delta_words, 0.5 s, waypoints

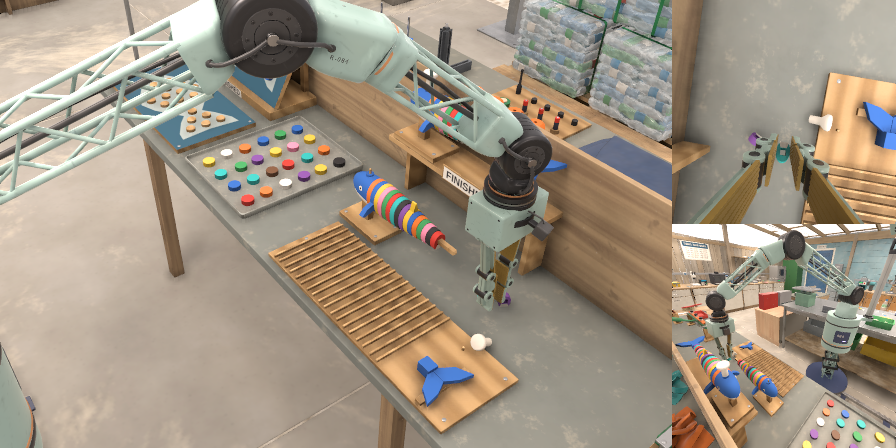R 302 964 965, 2 100 0, -79 2 -61, 22. Base. Camera 1027, 0 63 77, 100 0 0

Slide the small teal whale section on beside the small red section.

R left 20 up 19 away 23 tipaway 29 cw 1 tipleft 22 close 22 B500500500
